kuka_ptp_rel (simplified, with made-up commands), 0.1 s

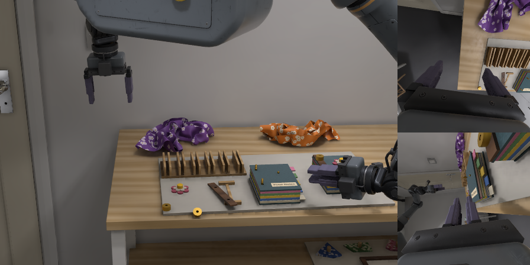R joints 30 41 -83 57 -16 62 -78, 392 -165 98, 8 98 -17, 13 -18 -98, 16. L joints 24 80 -50 121 -67 -22 -31, 318 397 227, 7 -2 -100, 46 -89 5, 94. Torso joints 774. Base. Camera -886 -515 731, 82 43 -38, 47 -88 1

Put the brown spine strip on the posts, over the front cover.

R: PTP_REL {A1 -0.28, A2 1.78, A3 0.01, A4 6.51, A5 1.14, A6 -7.53, A7 -1.85}
R: GRIP(35.9)
L: PTP_REL {A1 0.07, A2 -0.04, A3 0.04, A4 -0.06, A5 -0.07, A6 0.02, A7 -0.02}
